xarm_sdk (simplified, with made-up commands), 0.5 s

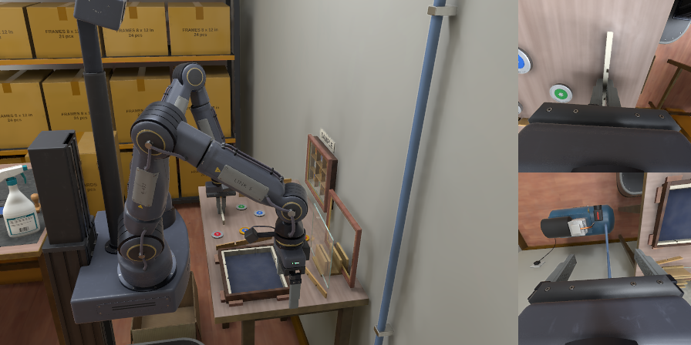R 399 -379 202, 0 0 -100, 0 100 0, 110. L 312 309 16, 0 0 -100, -100 -1 0, 6. Base. Camera 179 -1153 876, 17 89 -43, 98 -18 1
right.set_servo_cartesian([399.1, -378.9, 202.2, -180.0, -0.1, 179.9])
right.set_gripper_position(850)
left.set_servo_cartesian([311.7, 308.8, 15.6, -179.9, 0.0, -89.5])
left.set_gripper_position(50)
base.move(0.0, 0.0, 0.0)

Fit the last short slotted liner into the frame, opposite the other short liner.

right.set_servo_cartesian([398.9, -378.9, 202.2, -180.0, -0.1, 179.9])
left.set_servo_cartesian([312.5, 299.6, 61.6, -179.9, 0.1, -93.3])
left.set_gripper_position(4)
